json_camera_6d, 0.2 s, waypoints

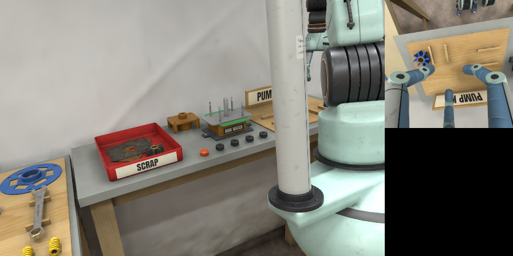R 437 -192 1049, 8 92 38, -97 -2 25, 60, tips 0 -38 147, 32 19 146, -33 19 146. Base. Camera 408, -9 -92 -38
{"arm": {"position": [0.437, -0.192, 1.049], "rotation": [-0.240, 0.385, -0.891, -0.967, -0.020, 0.252], "gripper": 0.060, "thumb": [0.000, -0.038, 0.147], "index": [0.032, 0.019, 0.146], "middle": [-0.033, 0.019, 0.146]}, "base": [0.000, 0.000, 0.000]}

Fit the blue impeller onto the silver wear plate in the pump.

{"arm": {"position": [0.476, -0.199, 1.058], "rotation": [0.039, 0.375, -0.926, -0.996, 0.088, -0.006], "gripper": 0.060, "thumb": [0.000, -0.039, 0.147], "index": [0.033, 0.019, 0.146], "middle": [-0.033, 0.019, 0.146]}, "base": [0.000, 0.000, 0.000]}
